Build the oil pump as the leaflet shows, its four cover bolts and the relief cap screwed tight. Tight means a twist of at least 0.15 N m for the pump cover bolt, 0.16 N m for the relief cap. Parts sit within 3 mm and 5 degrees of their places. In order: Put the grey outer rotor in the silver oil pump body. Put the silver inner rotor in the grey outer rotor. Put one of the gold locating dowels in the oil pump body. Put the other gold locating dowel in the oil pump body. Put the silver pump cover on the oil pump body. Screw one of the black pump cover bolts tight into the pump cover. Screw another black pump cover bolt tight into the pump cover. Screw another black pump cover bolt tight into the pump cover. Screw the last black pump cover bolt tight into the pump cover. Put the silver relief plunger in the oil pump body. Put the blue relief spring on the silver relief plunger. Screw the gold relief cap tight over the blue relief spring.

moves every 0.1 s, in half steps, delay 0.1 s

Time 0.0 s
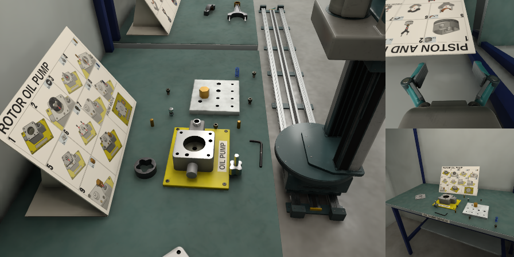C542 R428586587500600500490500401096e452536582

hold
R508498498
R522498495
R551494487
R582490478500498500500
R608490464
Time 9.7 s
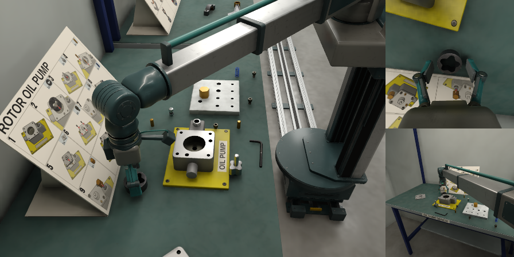C542 R462647366500600500518500402072e481590383

R500502500500500500460
R500500500500500500460
R500500500500500500460
R500500500500500500490
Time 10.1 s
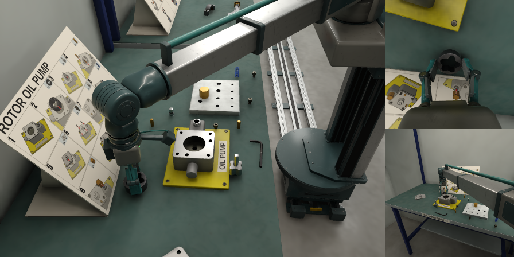C542 R462647366500600500518500402056e481590383

R500500500500500500490
R500500500500500500490
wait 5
R500486500
R500470500499500502500
R505436503
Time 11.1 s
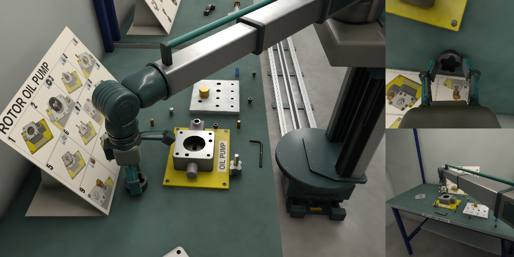C542 R462647366500600500518500402056e481589383

R515410510499496502500
R538396522500490500500
R563402535500484500500
R588430548500476500500
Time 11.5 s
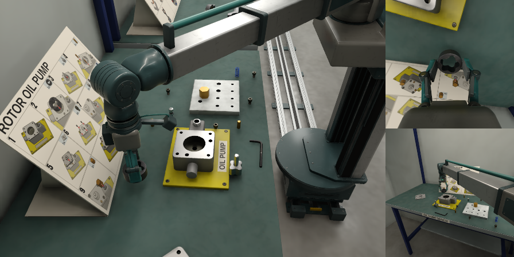C542 R465633368500600500521500402056e486575386

R605460559500472500500
R615486565500470500500
R617502566501470498500
R607510563501472498500
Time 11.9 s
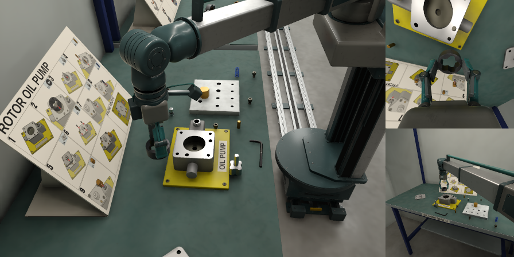C542 R482626377499600499536499407056e503572396

R592514553501474498500
R565520539500482500500
R540522523500488500500
R520518510
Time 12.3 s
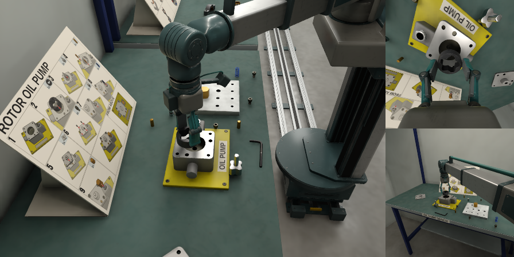C542 R497629386500600499548500412056e515574404

hold
hold
hold
hold
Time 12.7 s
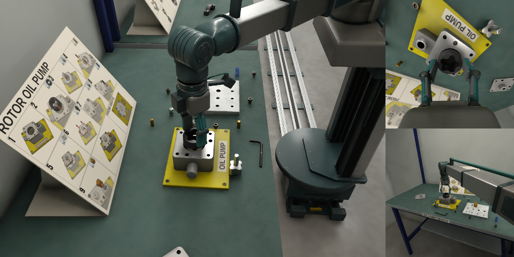C542 R498630387500600499550500413056e516576404

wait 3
R498502499502502501500
R499506497503502499500
R499508497
R501508498
R500508500
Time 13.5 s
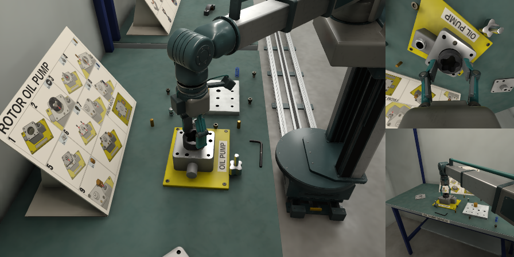C542 R498632386500600501549501413056e516577403

R500510500
R500510500
R500506500
hold
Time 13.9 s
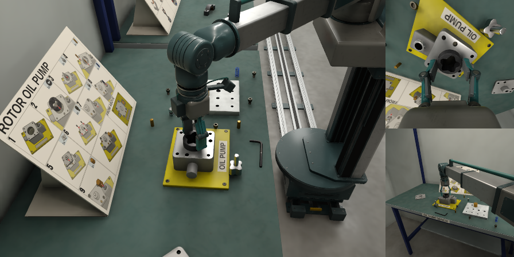C542 R498633386500600501549501413056e516578403

hold
R500506500
R500512500
R500514500
R500512500
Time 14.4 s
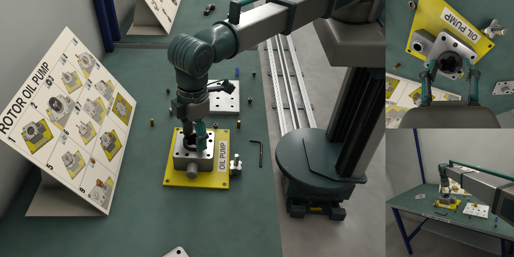C542 R498635386500600501549501413056e516579403

hold
hold
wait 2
R500500500500500500510
R500500500500500500508
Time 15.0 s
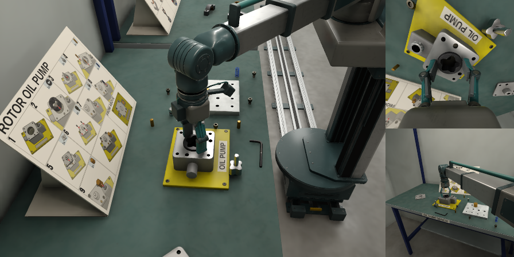C542 R498636386500600501549501413056e516580404

hold
hold
hold
hold
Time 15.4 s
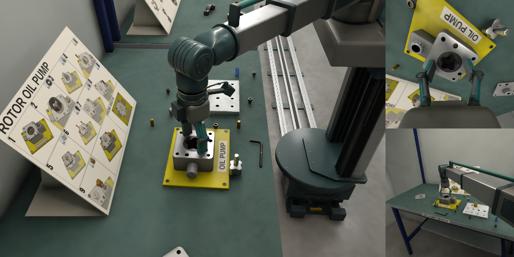C542 R498636386500600501549501413064e516580403

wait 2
R504490498
R511480493497500501500
R532470483
R557468470
R582472457
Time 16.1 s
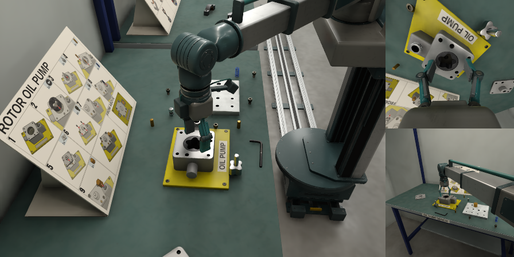C542 R502632384500600500549500413064e520577402

R595476446500500500468
R598484446
R590492450
R567504464
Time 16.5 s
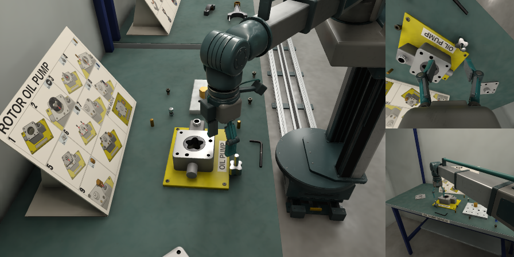C542 R518629376500600500549500413057e534574395

R542512479
R518512490
R507508497
hold
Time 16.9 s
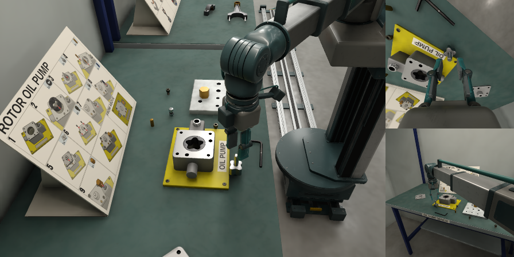C542 R523630373500600500549500413032e539576393

hold
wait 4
R498514499
R497526501
R497538501
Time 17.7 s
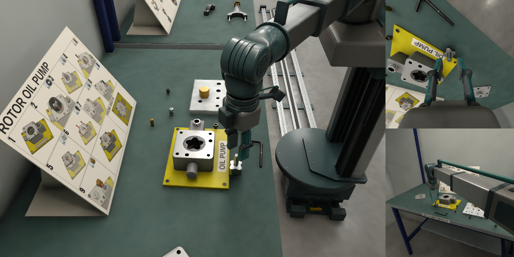C542 R523631373500600500549500413032e538577393

R499538502
R500532500
R500520500
hold
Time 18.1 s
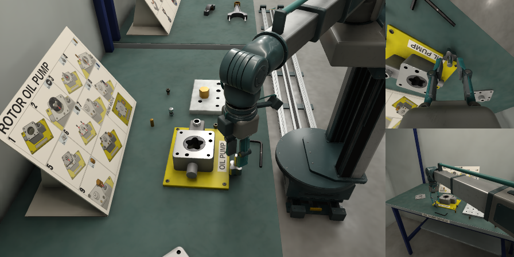C542 R523637373500600500549500413032e538582393

R500502500
R500500500500500500468
hold
hold
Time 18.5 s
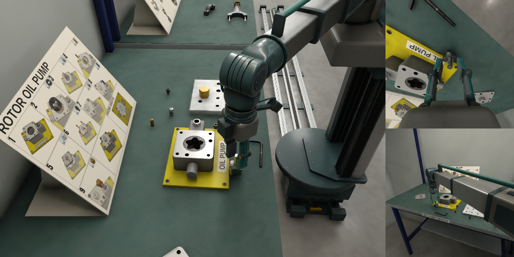C542 R523638373500600500549500413031e538582393

hold
hold
hold
hold
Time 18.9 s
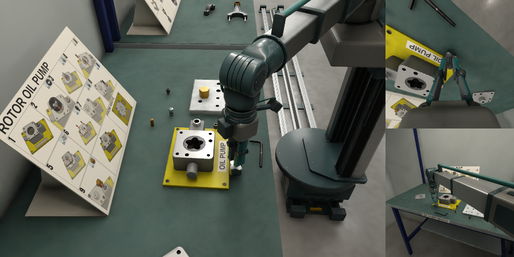C542 R523638373500600500549500413011e538582393

hold
R500488500
R499472502500498500500
R489442507500488500500
R474418515500476500500
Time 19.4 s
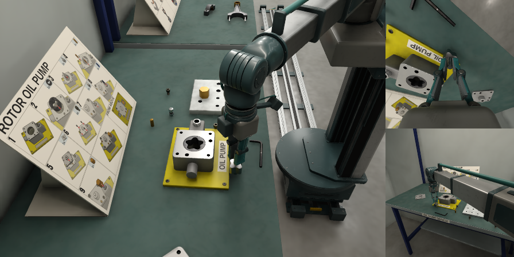C542 R523634373500600500550500413011e538579393

R449412529502452501500
R426418543502430501500
R405438554502412501500
R396458560500404500500
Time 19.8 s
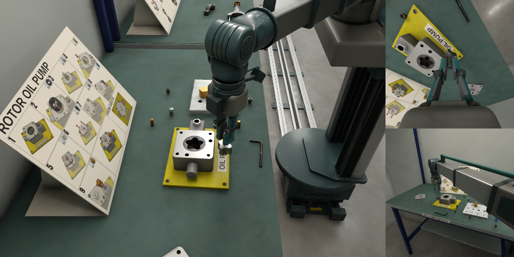C542 R512621379500600500576500435011e529567398

R408492553500414500500
R427520541500430500500
R456538524500458500500
R478540512
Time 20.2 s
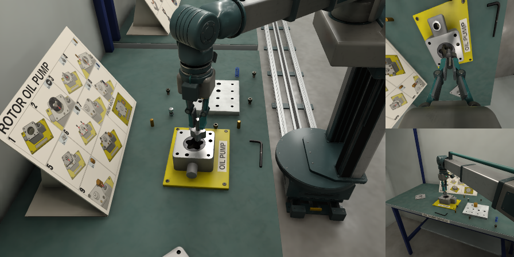C542 R499622386500600500596500473011e516568404

R494528506
hold
hold
hold
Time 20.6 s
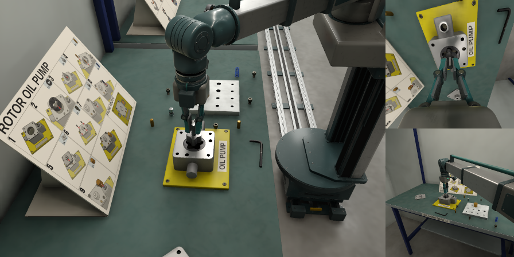C542 R498625387500600500597500475011e516571405

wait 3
R501500498
R501502498500502500500
R501504498
R500506500
R500510500
R500514500
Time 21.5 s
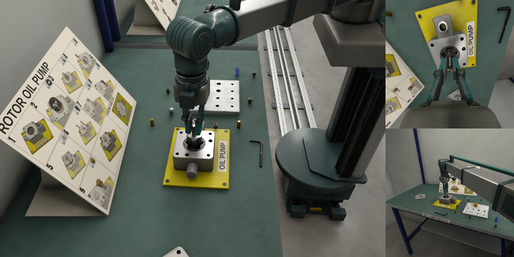C542 R498626387500600500597500474011e516572404

R500518500
R500518500
R500514500
hold
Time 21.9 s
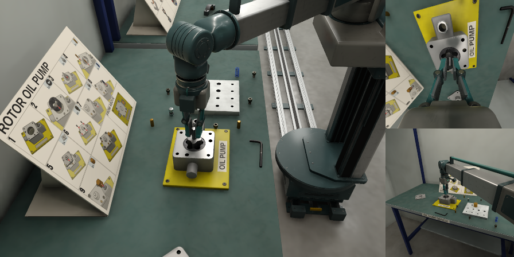C542 R498629387500600500597500474011e516574404

hold
hold
R500506500
R500512500
R500516500
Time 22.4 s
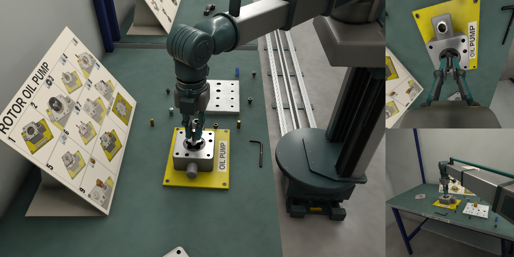C542 R498630387500600500597500474011e516576404

R500512500
hold
R500502500
hold
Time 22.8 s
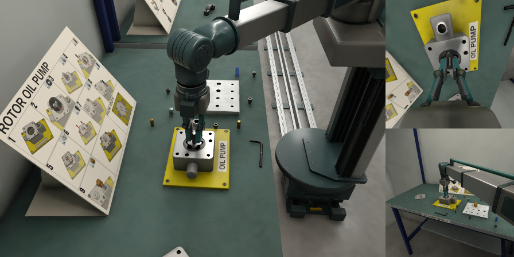C542 R498632387500600500597500474011e516577405

hold
R500502500500500500510
R500502500500500500509
hold
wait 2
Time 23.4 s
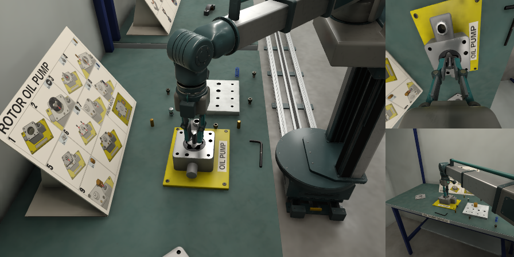C542 R498632387500600500597500474020e516577405

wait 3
R500488500
R503476502
R514458511
R531450526500502500500
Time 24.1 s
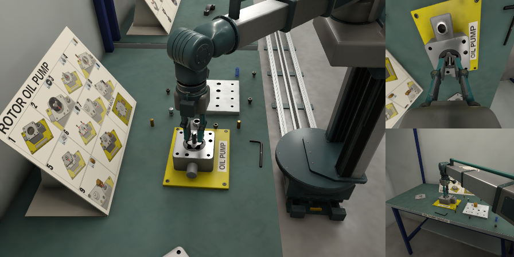C542 R498630387500600500597500474020e516574405

R555466549502504501500
R575494569502506501500
R586522580500508500500
R592536584500508500508
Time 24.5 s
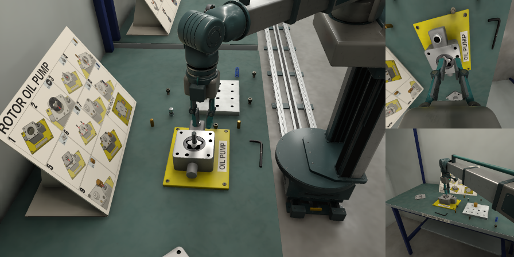C542 R507625395500600500596500472020e527572414

R590542583500508500500
R589546580500508500500
R581552574500508500500
R571554564501508498500
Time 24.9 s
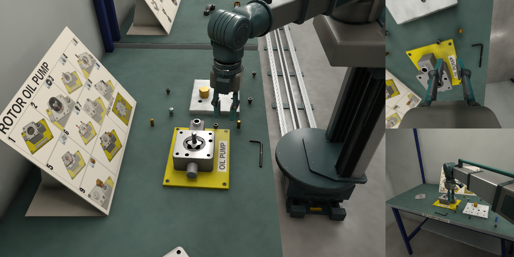C542 R522632409499600500595501467028e542579428

R548550544
R529542525
R512528510
hold
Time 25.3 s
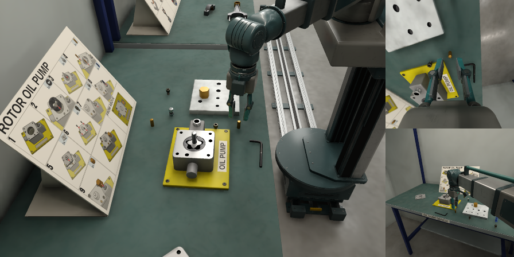C542 R530640416500600500594500465028e548585434

R500504500
hold
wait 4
R499510502
R497518501
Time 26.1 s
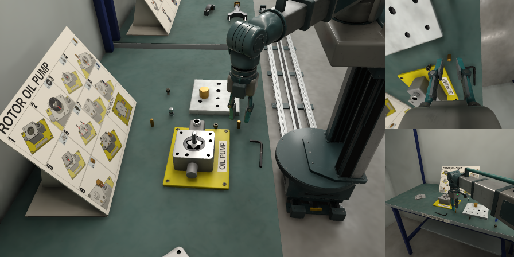C542 R530641416500600500594500465028e548586434

R497526501
R498528499
R500522500
R500516500
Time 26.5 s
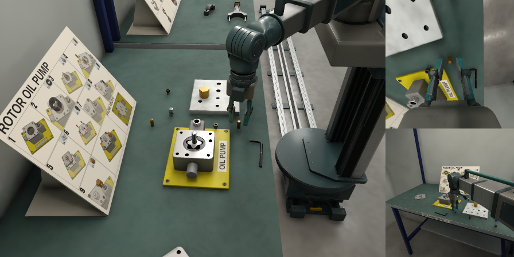C542 R530646416500600500594500465028e547589434

hold
hold
hold
R500500500500500500472
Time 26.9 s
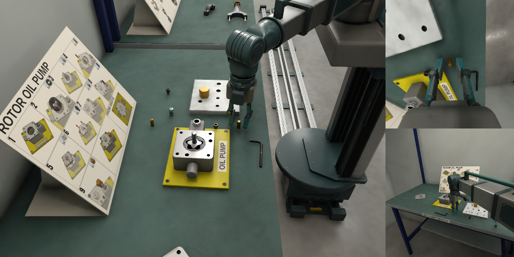C542 R530647416500600500594500465028e547590434

hold
hold
hold
hold
hold
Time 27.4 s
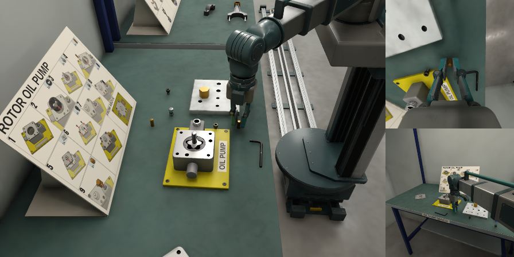C542 R530647416500600500594500465009e547590434

hold
hold
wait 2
R500488500
R496472495
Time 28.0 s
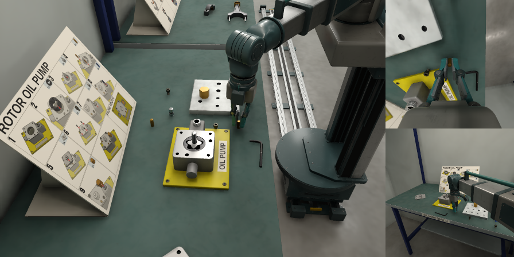C542 R530647416500600500594500465009e547590434

R483452478
R467436458
R449432435
R436436417
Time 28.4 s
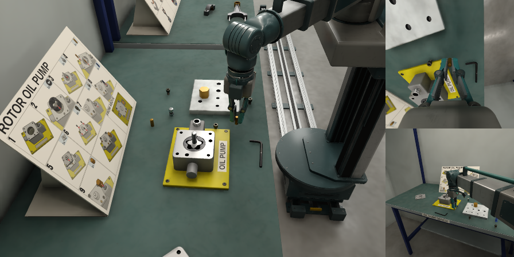C542 R526638411500600500594500465009e543582428

R428444408
R426452404
R431464411
R440480422
